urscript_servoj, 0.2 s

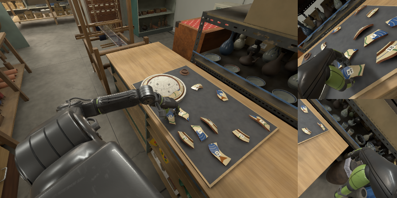R joints 47 94 -5 129 96 -91 39, 333 -353 363, 0 0 -100, 100 0 0, 96, tips 15 -12 123, 21 106 124, 4 106 125, -13 107 122, -28 104 102. L joints 6 56 -18 118 48 -54 16, 443 267 46, 8 -10 -99, -94 33 -11, 34, tips 16 -22 124, 23 -69 125, 6 -73 125, -9 -40 61, -21 -40 55. Torso joints 422. Base. Head 46 46. Camera 77 57 592, 49 50 -72, 71 -70 0
servoj([0.8179, 1.6341, -0.0956, 2.2540, 1.6688, -1.5911, 0.6762]) # right
rq_move(0) # right
set_thumb([0.015, -0.012, 0.123]) # right
set_index([0.021, 0.106, 0.124]) # right
set_middle([0.004, 0.106, 0.125]) # right
set_ring([-0.013, 0.107, 0.122]) # right
set_little([-0.028, 0.104, 0.102]) # right
servoj([0.1131, 0.9776, -0.3124, 2.0509, 0.8403, -0.9483, 0.2811]) # left
rq_move(166) # left
set_thumb([0.016, -0.022, 0.124]) # left
set_index([0.023, -0.069, 0.125]) # left
set_middle([0.006, -0.073, 0.125]) # left
set_ring([-0.009, -0.040, 0.061]) # left
set_little([-0.021, -0.040, 0.055]) # left
set_torso([0.422])
set_base([0.000, 0.000, 0.0000])
set_head([0.7949, 0.8002])

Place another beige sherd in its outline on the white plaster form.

servoj([0.8169, 1.6328, -0.0942, 2.2539, 1.6680, -1.5923, 0.6765]) # right
servoj([0.1712, 1.0180, -0.3247, 2.0470, 0.9499, -0.9747, 0.2031]) # left
rq_move(205) # left
set_thumb([0.016, -0.032, 0.122]) # left
set_index([0.023, -0.066, 0.124]) # left
set_middle([0.006, -0.065, 0.123]) # left
set_ring([-0.009, -0.040, 0.059]) # left
set_little([-0.021, -0.039, 0.054]) # left
set_base([0.000, 0.000, 0.0002])
set_head([0.7932, 0.8001])
